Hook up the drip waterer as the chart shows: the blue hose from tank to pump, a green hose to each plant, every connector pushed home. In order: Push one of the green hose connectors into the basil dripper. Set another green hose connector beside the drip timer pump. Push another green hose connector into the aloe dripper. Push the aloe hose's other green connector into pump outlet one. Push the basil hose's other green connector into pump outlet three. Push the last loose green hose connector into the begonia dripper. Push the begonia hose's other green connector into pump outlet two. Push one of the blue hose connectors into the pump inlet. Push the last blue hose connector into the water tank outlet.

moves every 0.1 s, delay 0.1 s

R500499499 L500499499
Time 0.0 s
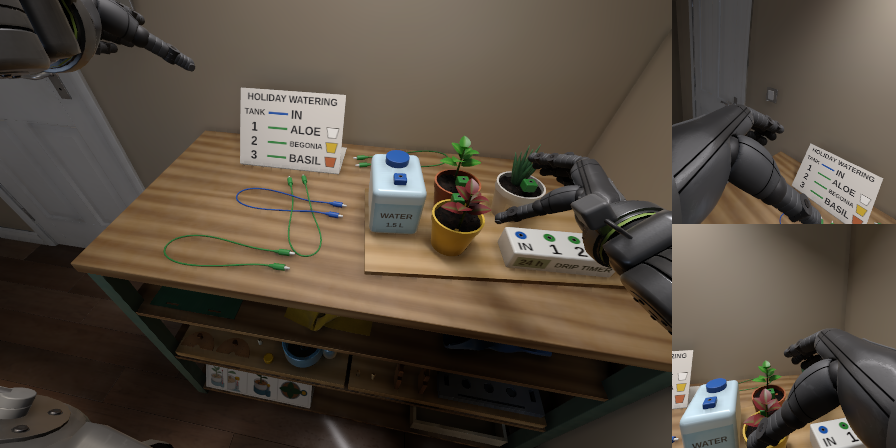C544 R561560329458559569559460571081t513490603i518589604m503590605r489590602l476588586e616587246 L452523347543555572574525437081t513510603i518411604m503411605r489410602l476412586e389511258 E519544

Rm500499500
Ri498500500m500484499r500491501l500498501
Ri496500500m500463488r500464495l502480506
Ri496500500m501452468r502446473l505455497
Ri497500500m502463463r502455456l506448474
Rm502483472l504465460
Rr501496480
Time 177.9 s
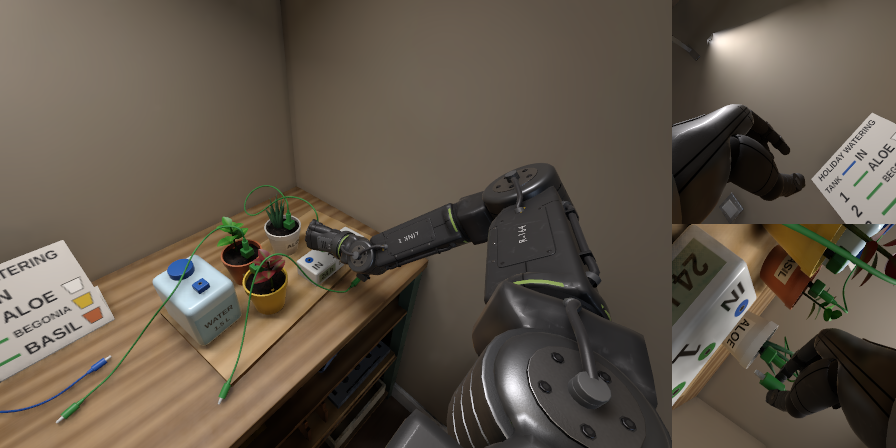C537 R490619403491519598401506490003t514529604i514550606m505538553r492536547l482535543e568559339 L379592274442553561523583450014t513479605i513442605m506463562r492467555l482466549e440628181 E454537

Rt501510497i502490497
Rt501511496i502489496
Rt501514495i502486495
Rt501513496
Rt501514495
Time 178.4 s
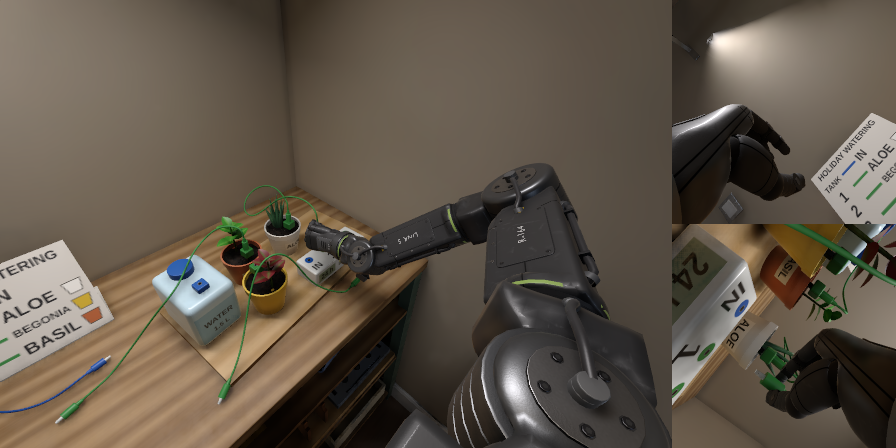C537 R490619403491518598401506489003t514528604i513550606m505538553r492536547l482535543e568559339 L379592274442553561523583450014t513479605i513442605m506463562r492467555l482466549e440628180 E454537

hold
hold
R506510503497501503500
R511521507494502505500e499512499
R511527507494502505500e495517501
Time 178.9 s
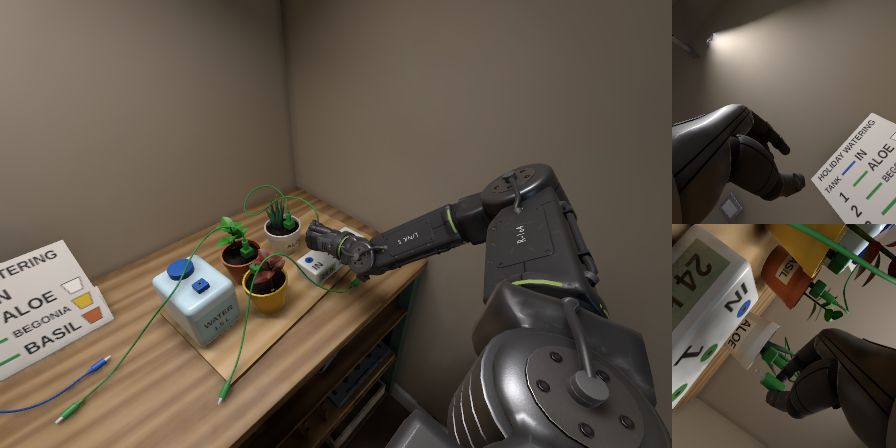C537 R491621404491519598401504490003t514529604i513550606m505538553r492536547l482535543e568559339 L379592274442553561523583450014t513479605i513442605m506463562r492467555l482466549e441628180 E454537

R507526504e494518501
R503520500
R501515498
R501510498
R500508498
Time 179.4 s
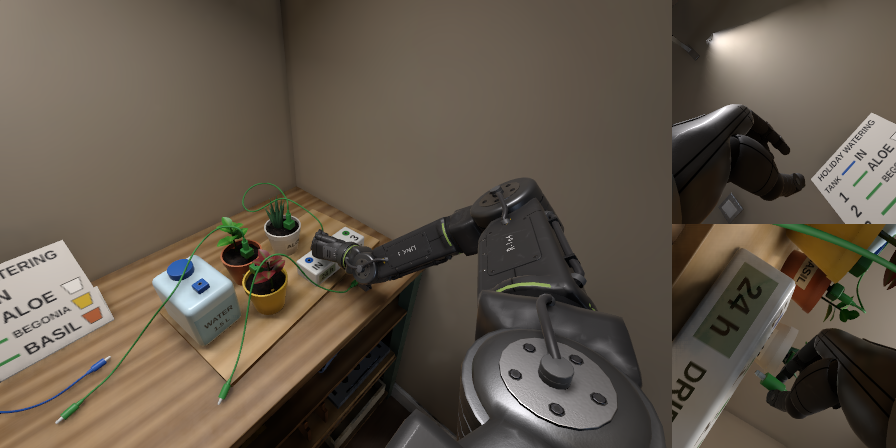C537 R493630405491523597400501491003t513529604i513550606m505538553r492536547l482535543e566565339 L379592274442553561523583450014t513479605i513442605m506463562r492467555l482466549e441628180 E454537

R500505499
R500503499
R501502498
R501501496
R500500495
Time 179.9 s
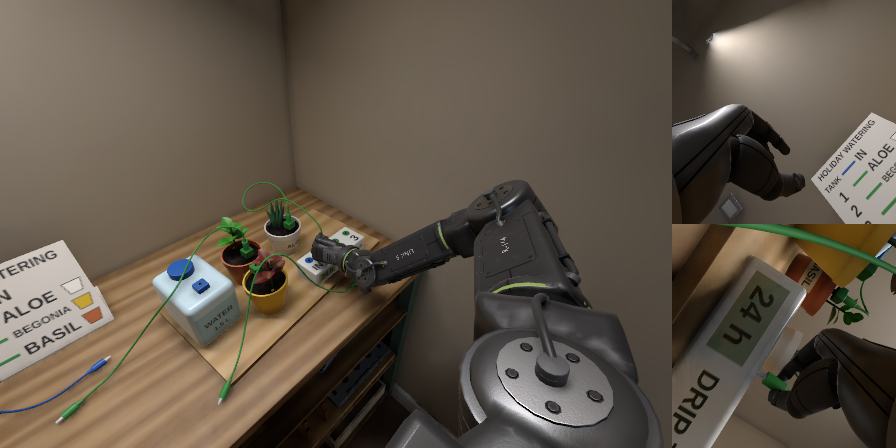C537 R493633405491523597400501491000t512530604i513548605m505538553r492536547l482535543e565566340 L379592274442553561523583450014t513479605i513442605m506463562r492467555l482466549e441628180 E454537

R500500495i503486494
hold
R501500497
Rt504513496
Rt505517493i502482492
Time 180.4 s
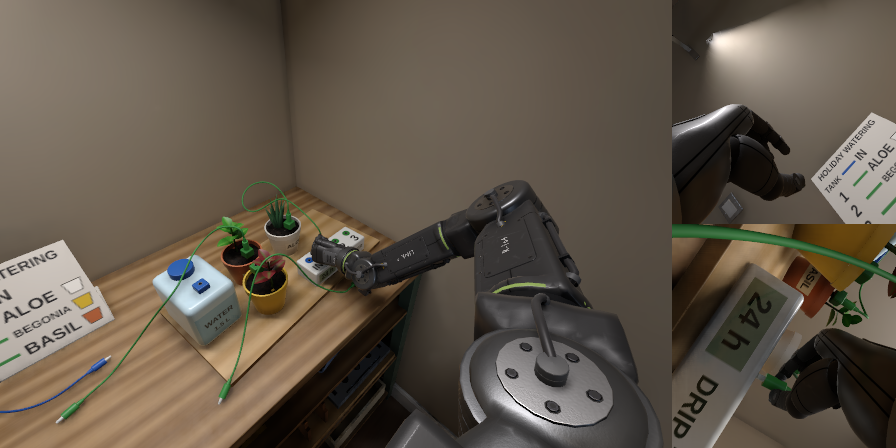C537 R493633404491523597400500491000t512530604i515548605m505538553r492536547l482535543e565566340 L379592274442553561523583450014t513479605i513442605m506463562r492467555l482466549e441628180 E454537

Rt506525488i504474486
Rt505526488
Rt506526487
hold
Rt506527487
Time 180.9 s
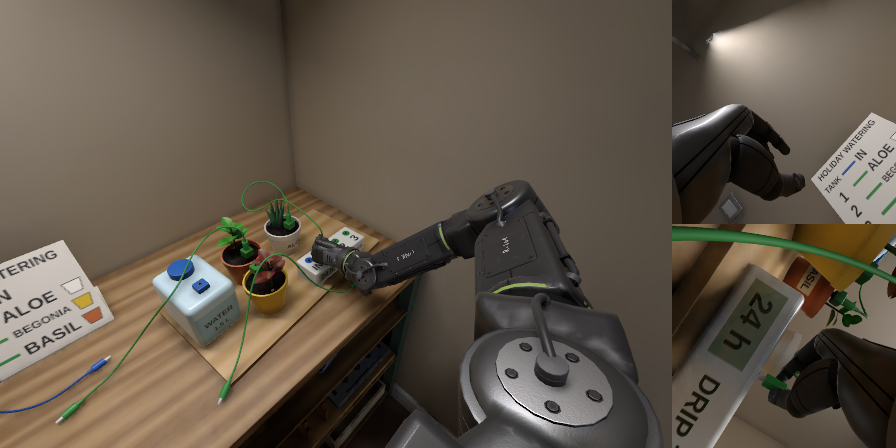C537 R493633404491523597400501491000t512531604i513548605m505538553r492536547l482535543e565566340 L379592274442553561523583450014t513479605i513442605m506463562r492467555l482466549e441628180 E454537

hold
hold
hold
hold
R501501499499500502500
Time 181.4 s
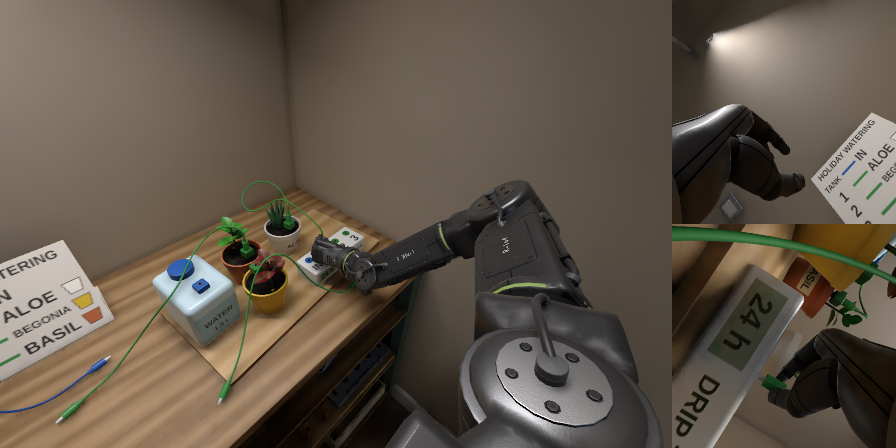C537 R493633404491523597400501491001t513530604i513549605m505538553r492536547l482535543e565566340 L379592274442553561523583450014t513479605i513442605m506463562r492467555l482466549e441628180 E454537

R501502499499500505500
R502503499499500505500
R502504499500500505500
hold
hold
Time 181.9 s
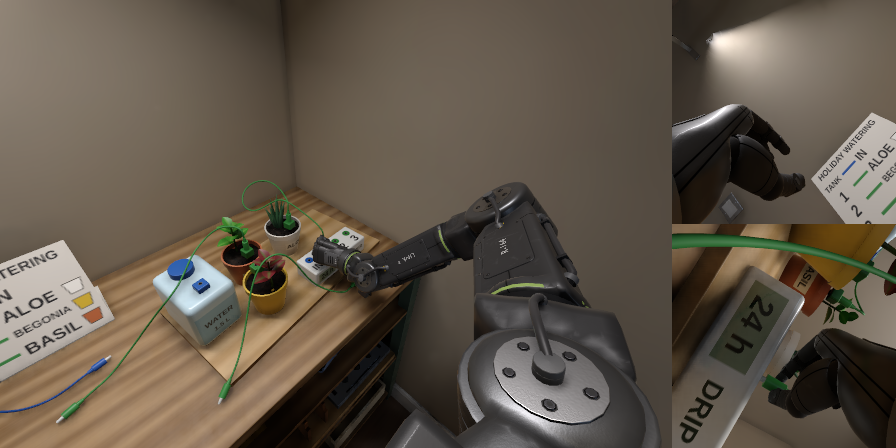C537 R494633404490523597401495491001t512530604i513550606m505538553r492536547l482535543e565567340 L379592274442553561523583450014t513479605i513442605m506463562r492467555l482466549e441628181 E454537

hold
hold
hold
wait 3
R500502499
R500503499499500501500
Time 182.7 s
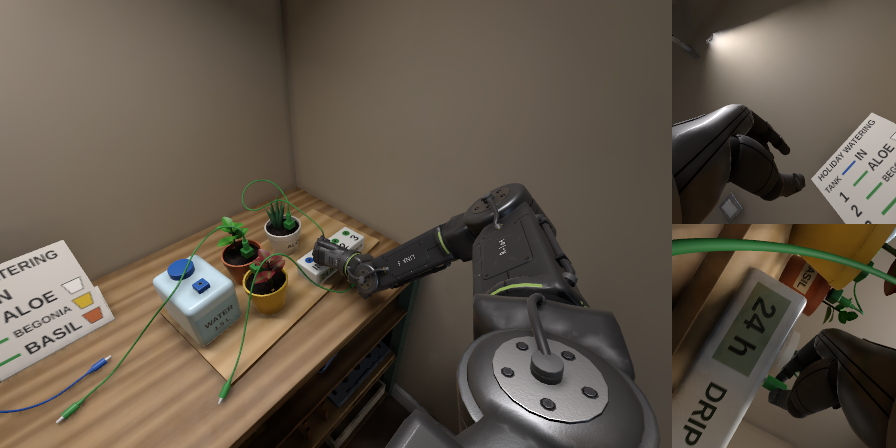C537 R494634404490523597401494491001t512530604i513550606m505538553r492536547l482535543e565567340 L379592274442553561523583450014t513479605i513442605m506463562r492467555l482466549e441628181 E454537

R500504499499500502500t508527487
R501504499
R501504500
hold
hold
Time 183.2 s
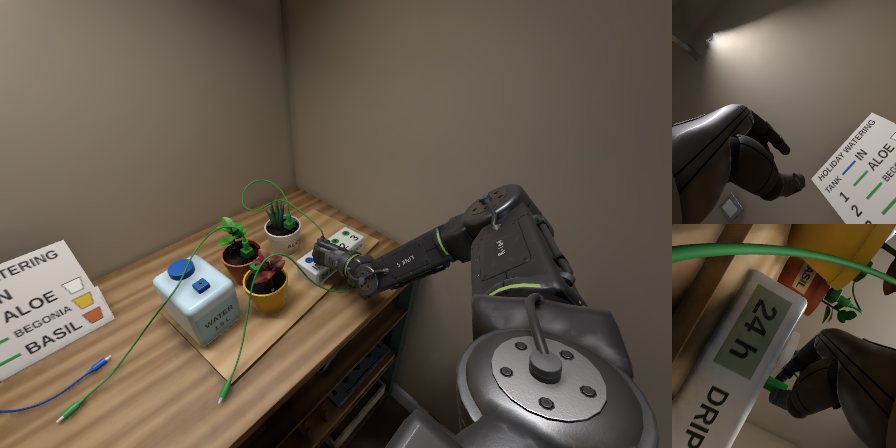C537 R493634404489523597401492491001t511530604i513550606m505538553r492536547l482535543e564568340 L379592274442553561523583450014t513479605i513442605m506463562r492467555l482466549e441628181 E454537

hold
R501505499
R501506499500500501500
Rt510527486
hold
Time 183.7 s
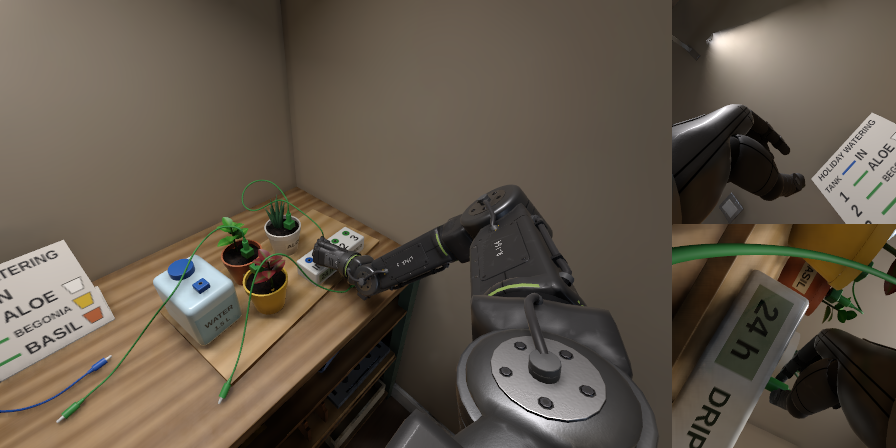C537 R493635405489523597401492491001t510530604i513550606m505538553r492536547l482535543e564568341 L379592274442553562523583450014t513479605i513442605m506463562r492467555l482466549e441628181 E454537

hold
hold
R501506500
R502507500
R502508500
R502508500t512526487
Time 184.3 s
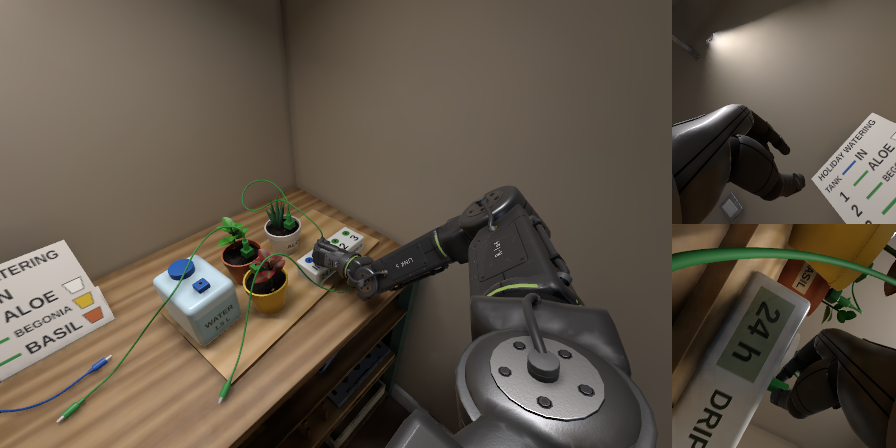C537 R493635405489522597401491491001t510531603i513550606m505538553r492536547l482535543e563569341 L379592274442553562523583450014t513479605i513442605m506463562r492467555l482466549e440628181 E454537

hold
hold
R501505500
R501505500499500499500t509520491i504478490
R501503500499500497500t503507498i501492498
R500501499499500494500t500501500i500499500
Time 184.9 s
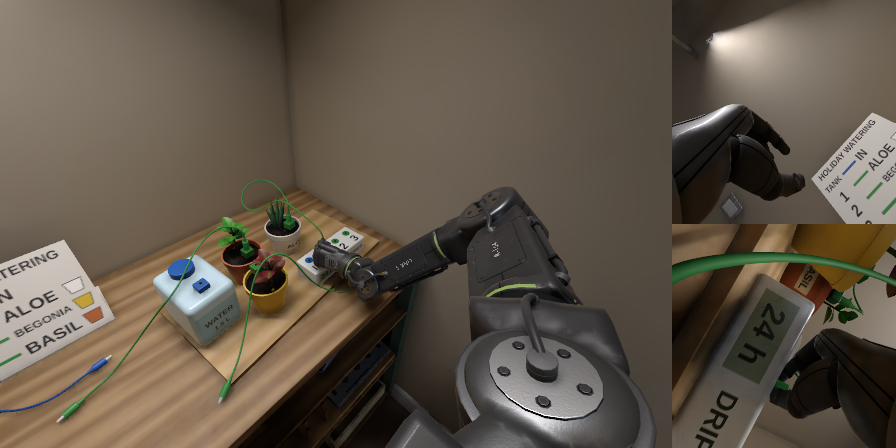C537 R493636405489522597401491491001t511531604i513551606m505538553r492536547l482535543e563569341 L379592274442553562523583450014t513479605i513442605m506463562r492467555l482466549e440628181 E454537

R500500499500500493500t500501500i500499500
R499496499500500493500t501501500
R500494498500500495500
hold
R500496499i500497499
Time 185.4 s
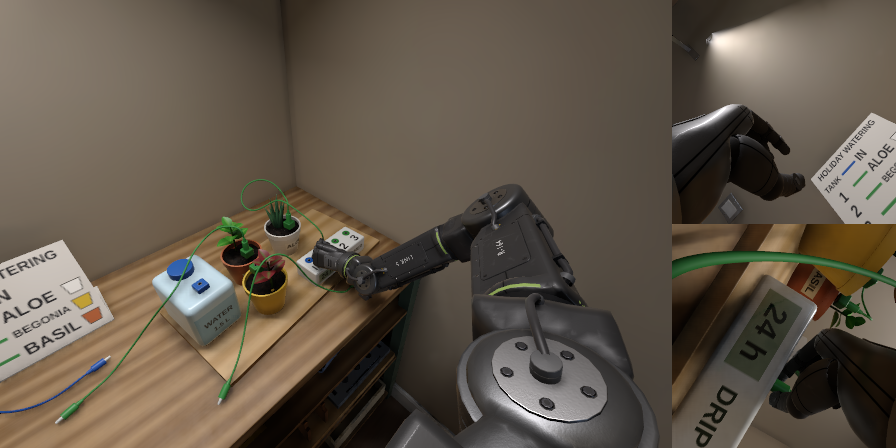C537 R494636404491524597400499491004t510529604i513552606m505538553r492536547l482535543e564568340 L379592274442553561523583450014t513479605i513442605m506463562r492467555l482466549e441628180 E454537

R500498499t500500499i500500499
Rt500495499i499504498m500499502r500500501l500500501
Rt501494499i500504498m500500504r500497503l501498503
Rt502494500m500499507r500498505l500498504
R500499498t501497501i500501500r500499503l500499503
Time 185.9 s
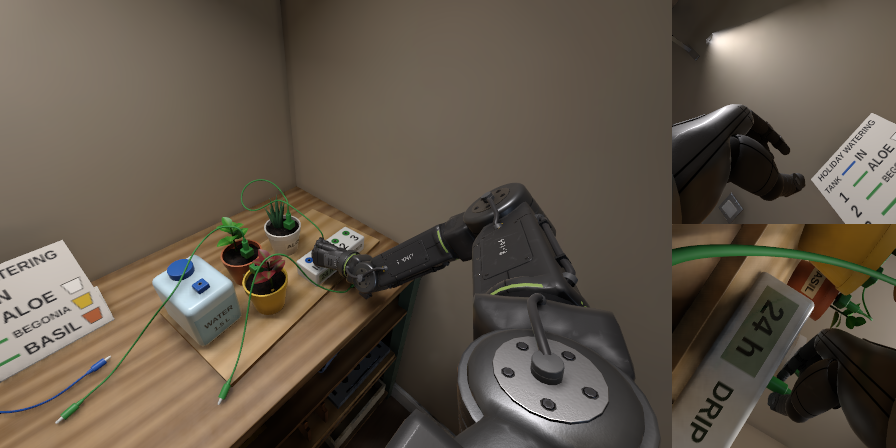C537 R494635404491524597400500491008t511526603i513555605m505537554r492535548l482534544e565567340 L379592274442553561523583450014t513479605i513442605m506463562r492467555l482466549e441628180 E454537

R500497495m500500504r500500502
R500495491i500499501m500500502r500500502l500500501
R501490485m500500502l500500501
R502487480m500500502r500500503l501500503
R502485477501500500500m500500502
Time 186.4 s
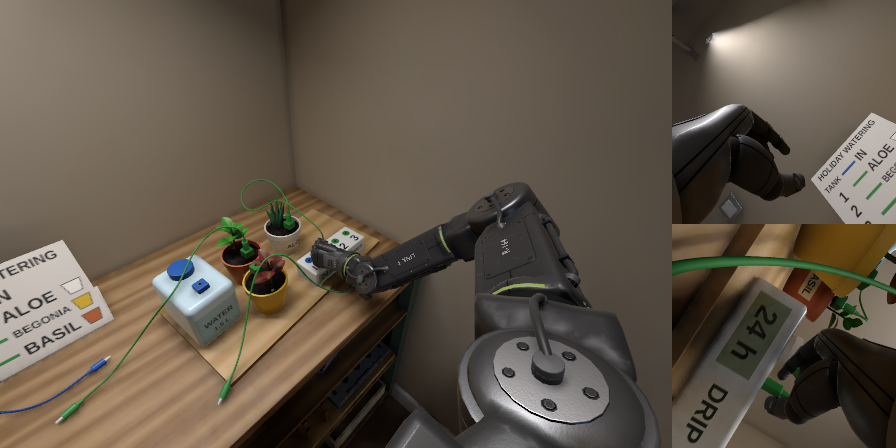C537 R494634402491524597400500491012t512523604i513557605m505536560r492534553l482533547e566567339 L379592274442553561523583450014t513479605i513442605m506463562r492467555l482466549e441628180 E454537

R502485477
R501489483
R501493490
hold
hold
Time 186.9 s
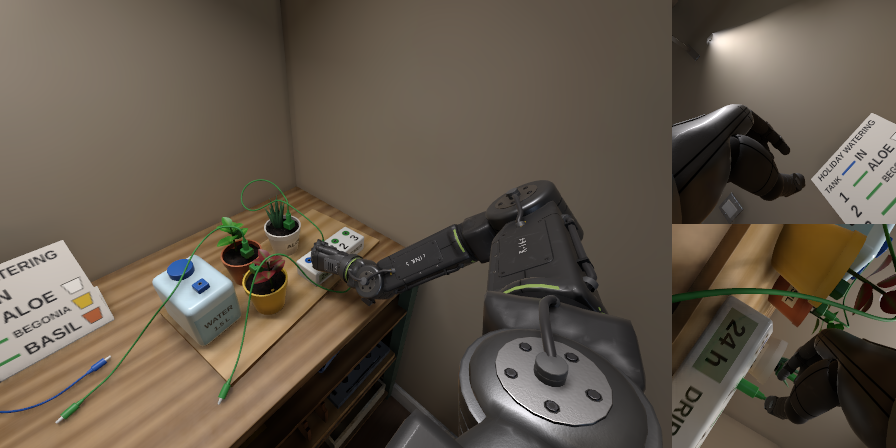C537 R494629395491524597400500491011t512523604i513556605m505536562r492534555l482533550e571565337 L379592274442553561523583450014t513479605i513442605m506463562r492467555l482466549e440628180 E454537

hold
hold
hold
R501499498
R501499497
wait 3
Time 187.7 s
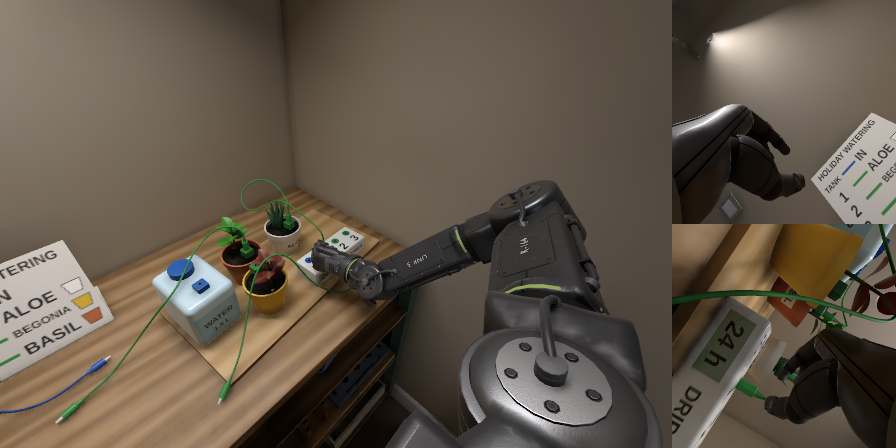C537 R495629394491524597400500491011t512523604i513556605m505536562r492534555l482533550e572564337 L379592274442553561523583450014t513479605i513442605m506463562r492467555l482466549e441628180 E454537

hold
R500489499t500498500i500502500
R500477499
R500464499
R500456498
R500451498
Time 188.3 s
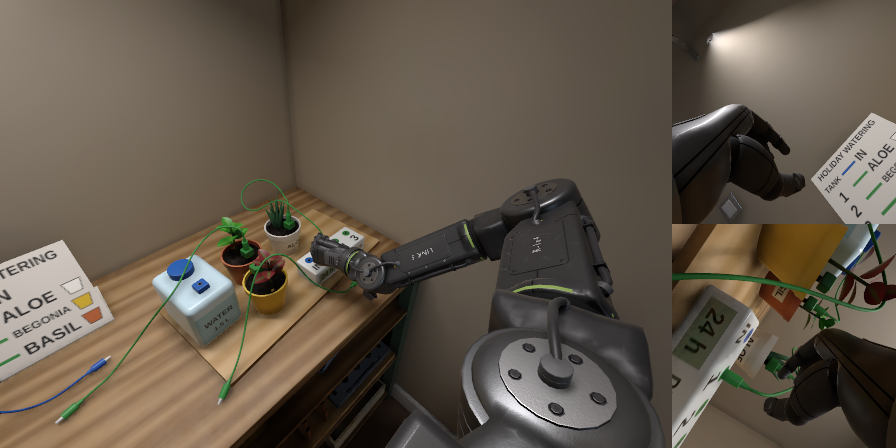C537 R495622394492524597400500491014t512521604i513558605m505536562r492534555l482533550e575563335 L379592274442553561523583450014t513479605i513442605m506463562r492467555l482466549e441628180 E454537

R500450498
R500453498
R500459498
R499471498
hold
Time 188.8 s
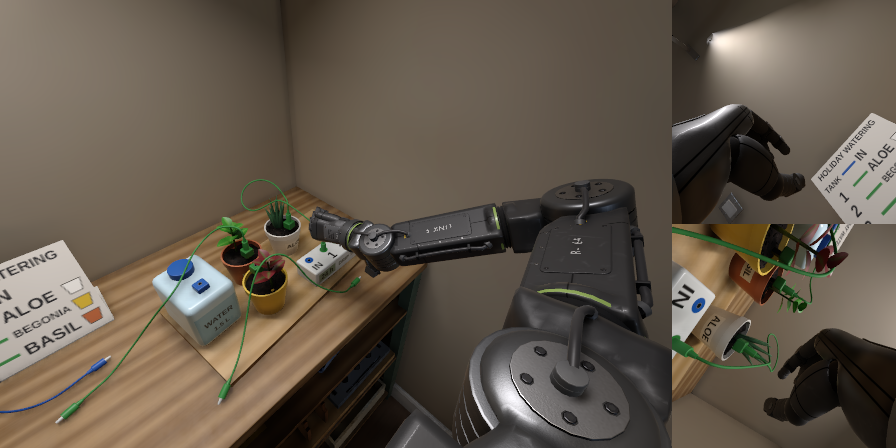C537 R495604394492524597400501491014t512521604i513558605m505536562r492534555l482533550e583559330 L379592274442553561523583450014t513479605i513442605m506463562r492467555l482466549e440628180 E454537

hold
hold
hold
R498485497499500500500
R494471494497501500500
R485458487493502502500
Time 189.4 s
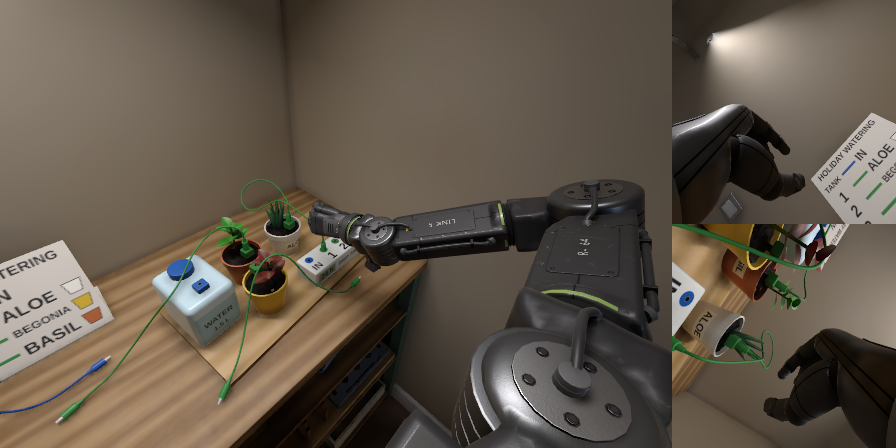C537 R494601394491524597400500491014t512521604i513558605m505536562r492534555l482533550e585558328 L379592274442553561523583450014t513479605i513442605m506463562r492467555l482466549e440628180 E454537

R474454479488504503500
R462461469484504504500
R453470462482504503500
R448482457481505503500e459491528 Le500501500
R445489455481505503500e451487530
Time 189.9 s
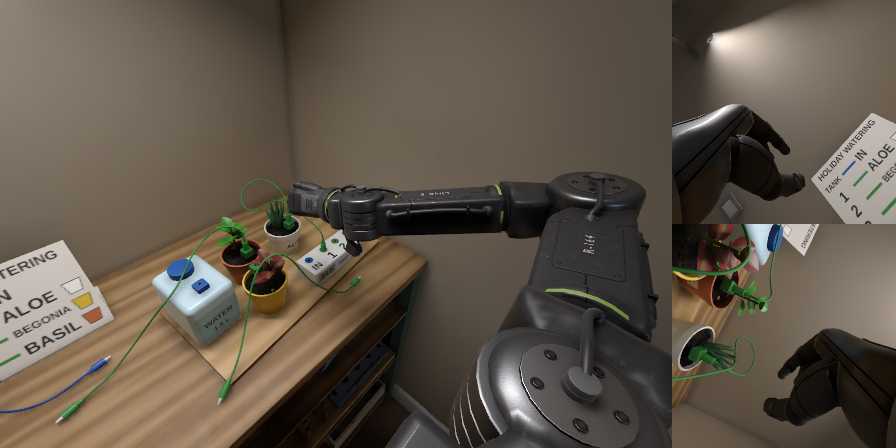C537 R484586386495539592400495496014t512521604i513558605m505536562r492534555l482533550e581557331 L379592274442553561523583450014t513479605i513442605m506463562r492467555l482466549e440628181 E454537

R444493454481505504500e444488530
R444495455481505504500e440488527
R444497455481505504500e437488523 Le499500500
R444498455481505504500e435489519
R445497455481506504500e434489514
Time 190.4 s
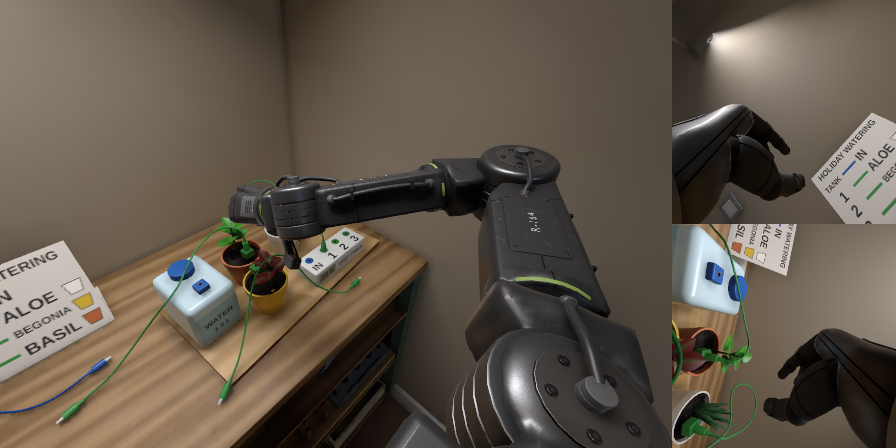C537 R462585368498562579401491505014t512521604i513558605m505536562r492534555l482533550e559552343 L379593274442553561523583450014t513479605i513442605m506463562r492467555l482466549e441628180 E454537

R445497455481506504500e434488509
R445497455481505504500
R444497455482505505500
R444497455481505505500e436485494
R445498455481505505500e439477489
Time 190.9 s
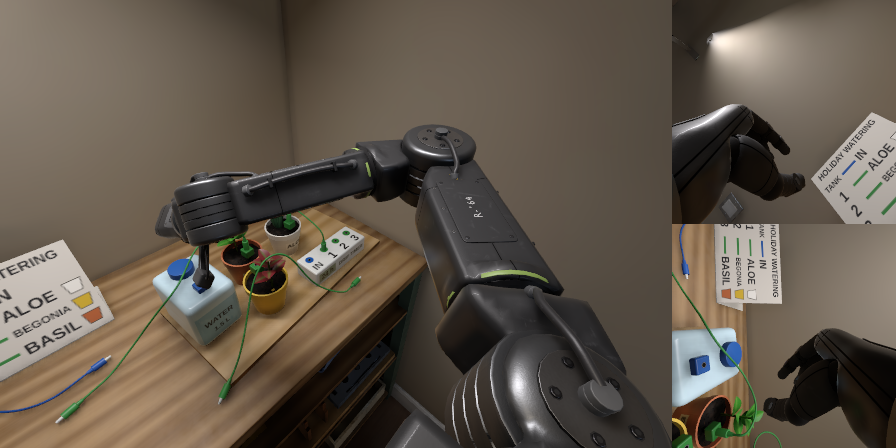C537 R439584350500580560402488516014t512521604i513558605m505536562r492534555l482533550e533548346 L379592274442553561523583450014t513479605i513442605m506463562r492467555l482466549e441628180 E454537

R445498456481505504500e441478485
R445499457482505504500e443489483
R446505457481505505500e445502482
R448513459481505505500e448511481
R451524462481505505500e453519481
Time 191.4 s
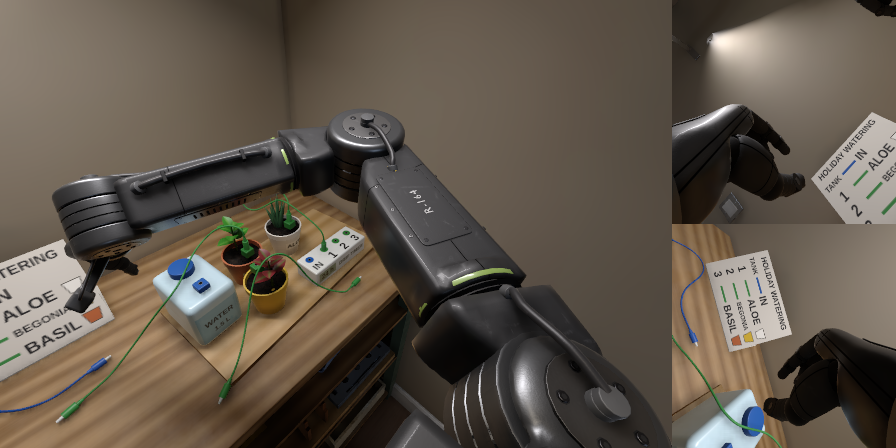C537 R417584332499593537404489527014t512521604i513558605m505536562r492534555l482533550e509542341 L379592274442553561523583450014t513479605i513442605m506463562r492467555l482466549e441628181 E454537

R455535465481505505500
R462545470481505505500
R468554475481505506500
R474560480481505506500
R478564483481506505500
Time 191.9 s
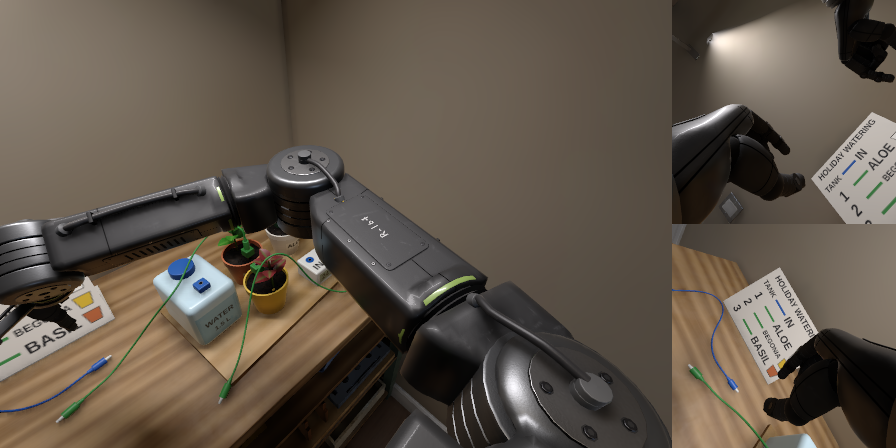C537 R399598317496599511407492536014t512521604i513558605m505536562r492534555l482533550e493552334 L379592274442553561523583450014t513479605i513442605m506463562r492467555l482466549e441628181 E454537

R481566486482506505500
R483567487482506505500
R485564488483505505500
R487558490484504505500
R491550493488503504500
